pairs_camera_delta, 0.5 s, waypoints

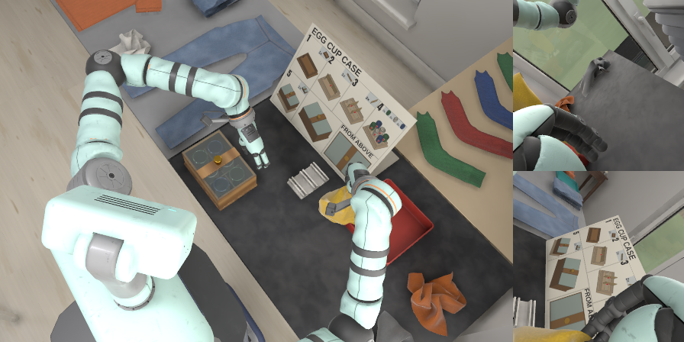R 217 35 1012, 2 37 93, 6 -93 37, 0, tips 12 34 104, 18 46 105, 4 47 105. L -9 -33 1143, 2 46 89, -62 -69 37, 43, tips 13 -12 105, 18 -67 105, 4 -67 105. Base. Camera 1228, 0 -43 -90

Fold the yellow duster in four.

R: position x=-49 y=-2 z=+3 rotation rx=-0.9 ry=-6.7 rz=-14.1 grip=-1 thumb thumb_x=+3 thumb_y=+17 thumb_z=-7 index index_x=-1 index_y=-12 index_z=-5 middle middle_x=+0 middle_y=-6 middle_z=-3 | L: position x=+0 y=+0 z=+0 grip=+1 thumb thumb_x=+0 thumb_y=+0 thumb_z=+0 index index_x=+0 index_y=+0 index_z=+0 middle middle_x=+0 middle_y=+0 middle_z=+0
